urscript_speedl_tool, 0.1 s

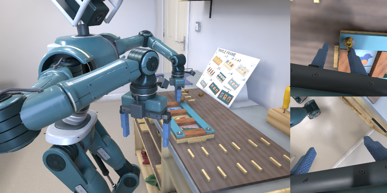R -8 321 517, 0 100 1, 89 0 -45, 110. L 168 450 1118, 1 100 0, 5 0 -100, 44. Base. Camera 515, -1 36 93, 100 2 0

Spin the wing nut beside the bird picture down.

speedl(in_tool([0.000, 0.000, 0.000, 0.00, 0.00, 0.00]), a=5) # right
rq_move(0) # right
speedl(in_tool([0.009, -0.069, 0.008, 0.00, 0.00, 0.00]), a=5) # left
rq_move(153) # left
set_base([0.000, 0.000, 0.00])
